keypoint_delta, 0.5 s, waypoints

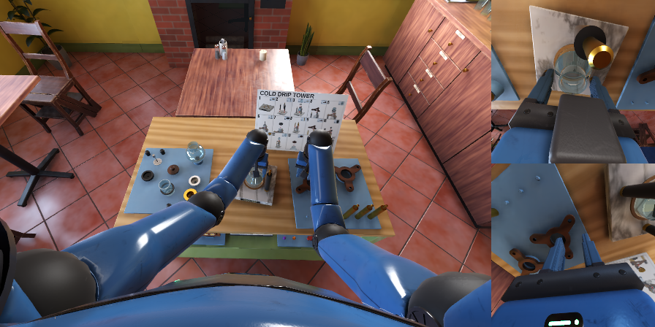R 243 773 445, 0 100 0, -95 0 30, 35. L 40 807 480, 0 100 1, 98 0 -21, 72. Base. Head 3 57. Camera 917, 0 84 54, 100 0 0

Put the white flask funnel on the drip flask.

R500500500 L493452503505500500496500501 B500500500 E500500
